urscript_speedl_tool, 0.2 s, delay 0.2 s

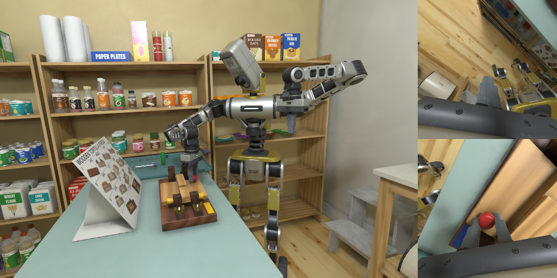R -86 364 921, 0 100 0, -47 0 -88, 28. L 320 151 847, 0 100 0, -66 0 75, 0. Base. Camera 439, -1 20 98, 100 4 0

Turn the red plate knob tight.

speedl(in_tool([-0.003, 0.001, 0.000, 0.00, 0.01, -0.02]), a=5) # right
rq_move(156) # right
speedl(in_tool([0.000, 0.000, 0.000, 0.00, 0.00, 0.00]), a=5) # left
rq_move(255) # left
set_base([0.000, 0.000, 0.00])
